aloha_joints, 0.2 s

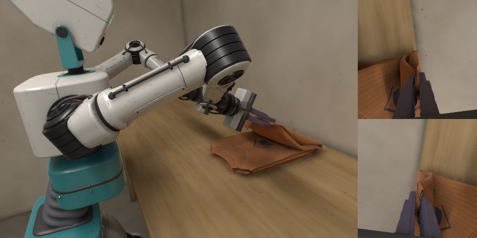R joints 115 25 -126 107 -143 61 18, 645 -113 974, 86 -1 -50, -50 0 -86, 8. L joints 114 24 -125 107 -143 61 18, 644 103 974, 87 -1 -50, 50 0 87, 8. Torso joints 307. Base. Camera 91 -731 1284, 32 89 -32, 92 -37 -10
[1.993, 0.422, -2.176, 1.867, -2.502, 1.071, 0.318, 0.06, 2.012, 0.429, -2.199, 1.871, -2.488, 1.062, 0.317, 0.06, 0.307, 0.000, 0.000, 0.000]

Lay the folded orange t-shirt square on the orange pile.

[1.976, 0.428, -2.180, 1.902, -2.524, 1.095, 0.345, 0.04, 1.996, 0.436, -2.202, 1.905, -2.510, 1.087, 0.341, 0.04, 0.307, 0.000, 0.000, 0.000]
